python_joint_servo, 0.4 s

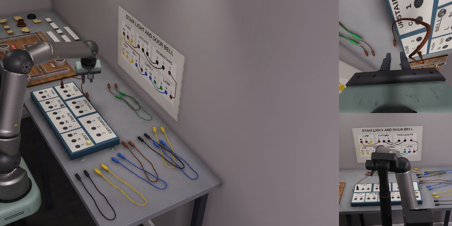R joints -31 15 -10 94 24 60 117, 507 272 118, 9 37 -93, -97 25 0, 25. Torso joints 345. Base. Camera -153 -1265 1168, 49 64 -59, 83 -55 9
arm.servo_j([-0.544, 0.256, -0.171, 1.641, 0.411, 1.048, 2.034])
arm.gripper.move(0.025)
torso.move(0.345)
base.move(0.000, 0.000, 0.000)

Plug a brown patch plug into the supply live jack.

arm.servo_j([-0.438, 0.223, -0.139, 1.836, 0.690, 0.836, 1.796])
